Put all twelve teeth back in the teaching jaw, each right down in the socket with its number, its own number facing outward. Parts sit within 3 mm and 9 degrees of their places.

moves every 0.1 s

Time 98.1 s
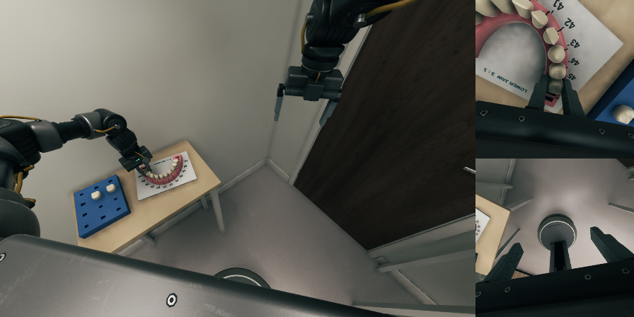C550 R542570340500600500598500481110e569476281 L394662362500600501431501428024e371564313

L500503499
L500500500
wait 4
L500500500500500500510
hold
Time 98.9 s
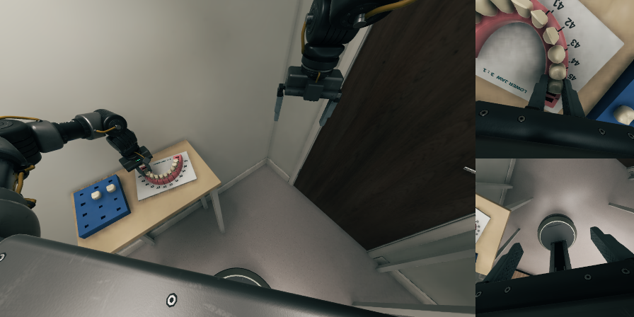C550 R542570340500600500598500481110e569476281 L394662362500600501431501428029e371564313

hold
hold
hold
L500495500
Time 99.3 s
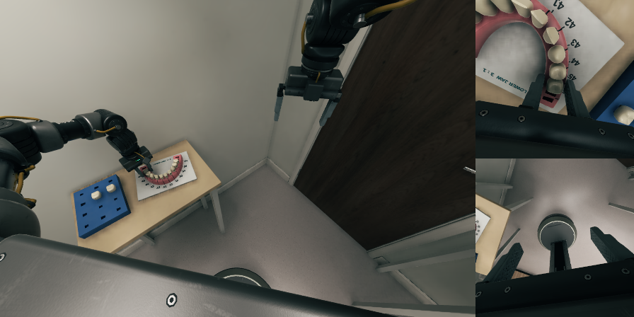C550 R542570340500600500598500481110e569476281 L394662362500600501431501428034e371564313

L500488500
L499479499
L497474497500500500514
L489476492500502500500
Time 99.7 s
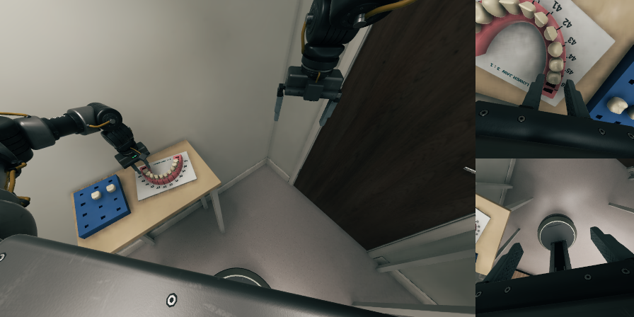C550 R542570340500600500598500481110e569476281 L393654362500600501431501428037e369561311

L477482484500503500500
L461490474500505500500
L447496466500506500500
L438500461500507500500
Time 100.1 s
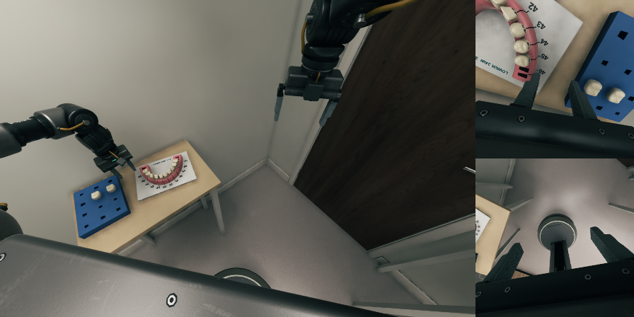C550 R542570340500600500598500481110e569476281 L377651352500600502426501433048e359558301

L436501459500507500500
L439504460500507500500
L445506464500507500500
L457508471500506500500
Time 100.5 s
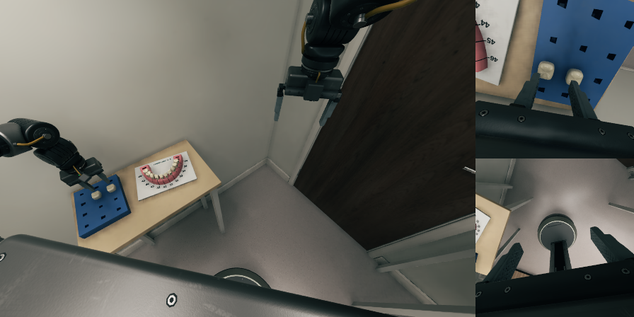C550 R542570340500600500598500481110e569476281 L355652338500600502420501440048e350556284

L470508480
L484506490
L493503496500501501500
hold
